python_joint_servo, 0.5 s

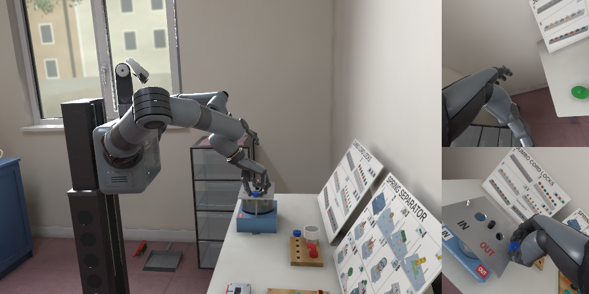R joints 116 75 -111 120 -105 51 -110, 509 -115 149, 0 0 -100, 99 10 0, 20, tips 16 30 124, 25 66 125, 6 66 125, -13 40 65. L joints 125 119 -116 127 -103 67 -131, 460 329 213, 0 0 -100, -96 -28 -1, 96, tips 17 32 109, 31 -126 110, 6 -127 111, -20 -126 107. Torso joints 580. Base. Camera 479 -1294 573, -7 97 -22, 100 6 -5
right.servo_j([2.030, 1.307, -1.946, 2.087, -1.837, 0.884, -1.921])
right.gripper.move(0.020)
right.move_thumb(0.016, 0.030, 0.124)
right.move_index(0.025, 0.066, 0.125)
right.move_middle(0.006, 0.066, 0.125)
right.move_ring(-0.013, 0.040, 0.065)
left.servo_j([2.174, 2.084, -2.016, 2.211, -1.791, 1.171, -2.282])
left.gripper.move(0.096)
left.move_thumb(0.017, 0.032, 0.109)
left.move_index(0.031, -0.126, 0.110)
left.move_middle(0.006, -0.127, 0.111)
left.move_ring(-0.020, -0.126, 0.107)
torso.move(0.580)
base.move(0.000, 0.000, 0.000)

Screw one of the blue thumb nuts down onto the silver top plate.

right.servo_j([2.020, 0.923, -1.879, 1.835, -1.674, 1.524, -0.984])
right.gripper.move(0.005)
right.move_thumb(0.018, 0.045, 0.120)
right.move_index(0.024, 0.059, 0.123)
right.move_middle(0.006, 0.058, 0.122)
right.move_ring(-0.013, 0.040, 0.059)
left.servo_j([2.174, 2.082, -2.016, 2.212, -1.791, 1.171, -2.280])
left.move_thumb(0.017, 0.032, 0.110)
left.move_index(0.031, -0.125, 0.110)
left.move_middle(0.006, -0.127, 0.112)
